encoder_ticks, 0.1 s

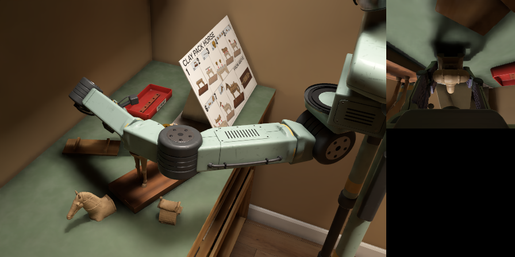R joints -46 94 94 72 48 98 105, 740 -5 40, -41 -47 -78, 74 -67 1, 55. Torso joints 606. Base. Camera 228 809 792, 31 -74 -60, -91 -41 2
1527,3118,3121,2863,2590,3159,3242,55,606,0,0,2048

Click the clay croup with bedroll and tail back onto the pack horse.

1518,3156,3096,2879,2575,3173,3205,47,607,0,0,2048
